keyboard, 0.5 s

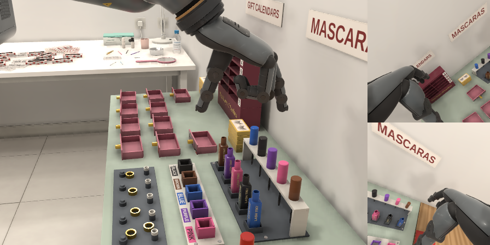R 86 191 513, 2 100 8, 99 -1 -12, 71, tips 17 -13 122, 29 105 123, 6 44 75, -13 40 67. L -25 56 1043, 0 100 0, -99 0 -12, 96, tips 17 13 122, 29 -106 123, 6 -107 125, -18 -107 121. Base. Camera 448, 0 39 92, 100 0 0

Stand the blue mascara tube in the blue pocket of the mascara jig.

R> d34 f70 w31 k4 e2 j1
